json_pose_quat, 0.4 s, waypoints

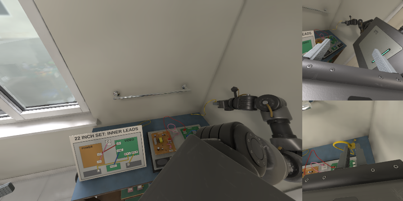R 165 -785 327, 63 -45 -63, -58 -82 2, 16. L 309 128 535, -26 -96 -7, -90 21 38, 110. Base. Head -46 38. Camera 110 -62 786, 55 -57 -61, -72 -70 0
{"right": {"position": [0.165, -0.785, 0.327], "rotation": [0.136, 0.862, -0.271, 0.406], "gripper": 0.016}, "left": {"position": [0.309, 0.128, 0.535], "rotation": [0.612, 0.550, -0.482, 0.300], "gripper": 0.110}, "base": [0.000, 0.000, 0.000], "head": [-0.798, 0.661]}

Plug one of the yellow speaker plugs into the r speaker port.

{"right": {"position": [0.115, -0.662, 0.247], "rotation": [0.122, 0.876, -0.276, 0.376], "gripper": 0.000}, "left": {"position": [0.309, 0.128, 0.534]}}
